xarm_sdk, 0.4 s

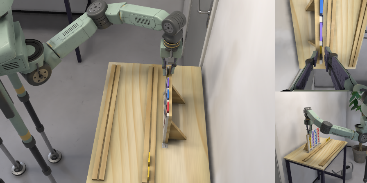R 765 -170 238, 0 0 -100, -92 39 0, 20. Base. Camera 368 -939 1156, 20 59 -78, 95 -32 0
arm.set_servo_cartesian([764.7, -169.9, 237.9, -180.0, 0.1, -112.7])
arm.set_gripper_position(140)
base.move(0.0, 0.0, 0.0)

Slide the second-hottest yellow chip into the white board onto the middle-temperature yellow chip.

arm.set_servo_cartesian([764.8, -169.8, 245.9, -180.0, 0.0, -112.7])
arm.set_gripper_position(142)
base.move(0.2, 0.2, 0.0)
